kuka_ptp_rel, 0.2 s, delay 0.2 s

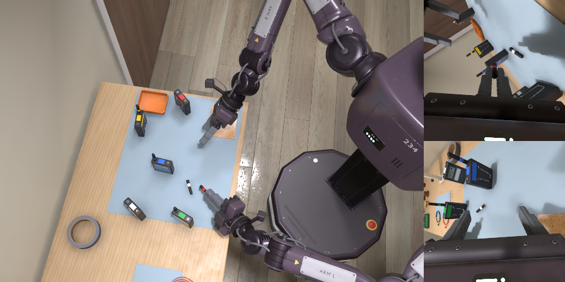R joints 54 108 -101 131 6 -20 -42, 409 -383 106, 75 5 -66, -51 -58 -63, 83. L joints 63 12 -98 70 -6 20 -65, 512 -216 86, 8 -95 -31, 55 30 -78, 8. Torso joints 720. Camera 686 40 1302, -22 -30 -93, -81 58 0

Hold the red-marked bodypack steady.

R: PTP_REL {A1 -3.15, A2 -0.06, A3 -5.21, A4 -6.39, A5 11.88, A6 8.43, A7 -13.66}
L: GRIP(0.0)
